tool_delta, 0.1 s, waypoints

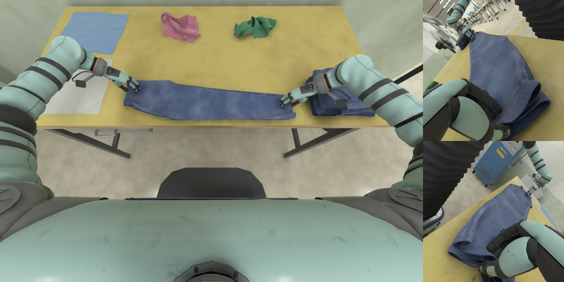R 316 510 327, -6 100 0, -100 -6 0, 15, tips 12 28 106, 18 57 105, 4 55 105. L -341 509 401, 6 100 0, -100 6 0, 19, tips 13 -21 105, 18 -53 106, 3 -53 105. Base. Head 0 63. Camera 1326, 0 95 32, 100 0 0

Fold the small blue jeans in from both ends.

R500503502502500500493t501509499i500501500m500500500 L500498502498501500484t500498499i500508499m500505500 B500500500 E500499
